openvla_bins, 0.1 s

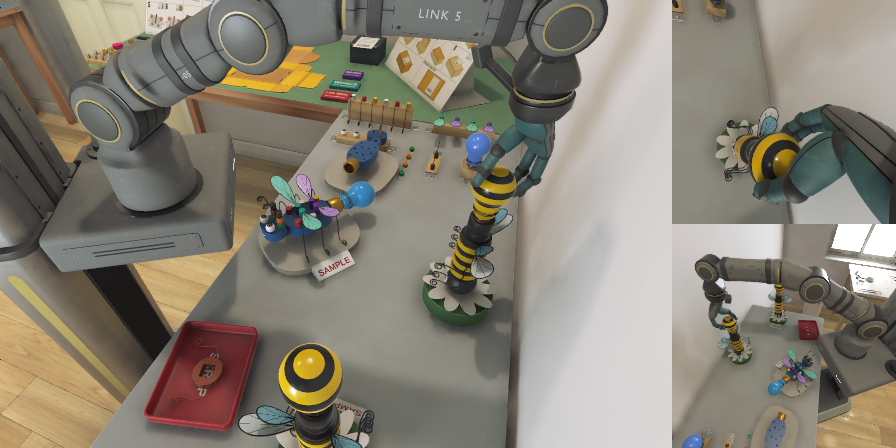R 219 -54 521, -44 73 52, 85 16 49, 50, tips 13 7 104, 20 70 105, 5 70 105. Base. Camera 594, -2 -72 -70

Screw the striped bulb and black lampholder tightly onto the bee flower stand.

128 128 128 128 159 156 113 128 127 129 128 128 128 128 129 129 128 128 128
